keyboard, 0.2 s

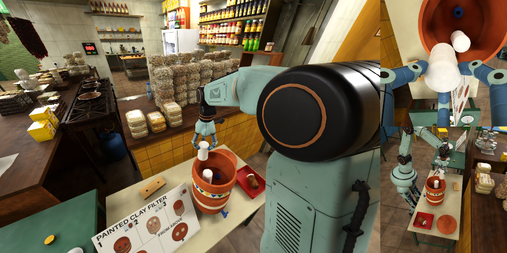R 65 428 450, -1 100 0, -5 0 -100, 43, tips 0 -32 146, 25 16 146, -24 14 146. Base. Camera 889, 0 58 82, 100 0 0

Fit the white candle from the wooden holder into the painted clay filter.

> d49 f3 s2 e5 x15
